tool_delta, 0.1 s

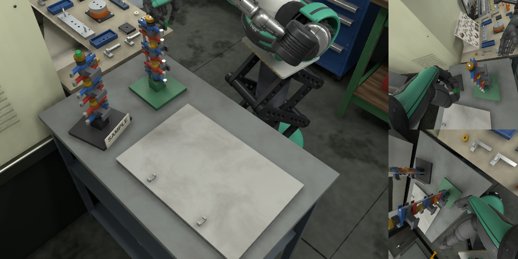R -140 832 1261, 51 17 -84, -42 90 -8, 96, tips 15 -12 123, 21 106 124, 4 106 125, -13 107 122, -28 104 102. L -93 696 1003, 1 100 1, 98 -1 -20, 11, tips 16 -33 124, 24 -59 125, 6 -58 126, -10 -43 56, -22 -42 51. Base. Camera 1079, -1 77 63, 100 1 0

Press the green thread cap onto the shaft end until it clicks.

R500500500t500500500r500500500l500500500 L528459500501500499489t500491497i499503499m500507497r500500500l500500500 B500500500
